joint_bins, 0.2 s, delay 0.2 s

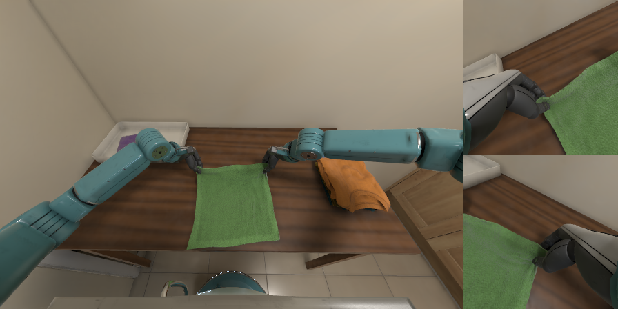R joints 93 43 -110 105 60 -45 84, 498 -128 864, -23 34 -91, 97 0 -24, 0, tips 16 42 123, 21 56 125, 4 54 123. L joints 46 35 -47 105 45 -77 58, 498 127 864, -23 -34 -91, -97 0 24, 0, tips 17 -41 123, 21 -56 124, 4 -54 123. Torso joints 300. Base. Head 0 49. Camera 149 0 1352, 66 0 -75, 0 -100 0

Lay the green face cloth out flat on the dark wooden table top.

125 116 131 99 165 121 96 0 128 128 128 128 128 128 128 128 128 137 118 127 100 140 122 116 0 128 128 128 128 128 128 128 128 128 128 128 128 128 128 128
